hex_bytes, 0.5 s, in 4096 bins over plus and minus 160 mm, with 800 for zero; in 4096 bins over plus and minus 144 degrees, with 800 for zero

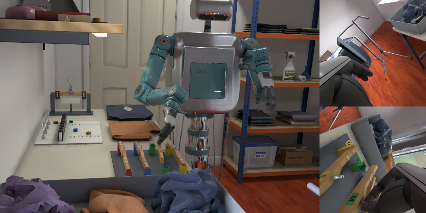R 17 429 1347, -48 87 -10, 9 -7 -99, 0, tips 17 39 125, 16 54 125, 7 44 66. L 448 282 1443, 0 100 0, -15 0 99, 96, tips 15 12 123, 21 -106 124, 4 -106 125. Base. Camera 548, 1 21 98, 100 -4 0

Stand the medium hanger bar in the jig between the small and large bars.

8047EC8397EF80B7A7FE87F17FA7FD7FB81780C80180080F800800800800800800000800800800800800800800800800800800800
